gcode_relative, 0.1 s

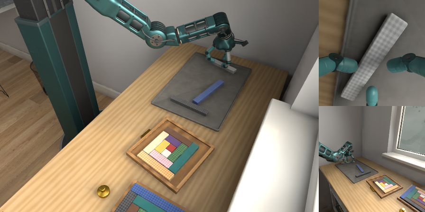R 597 249 786, 0 0 -100, -43 -90 0, 48, tips 0 -32 136, 28 16 136, -28 16 137. Base. Camera 634 -785 1473, -23 67 -70, 95 32 0

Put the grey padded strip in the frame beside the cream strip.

G91 G1 X0.5 Y0.2 Z-3.7 A0.0 B0.0 C0.0 S48.0
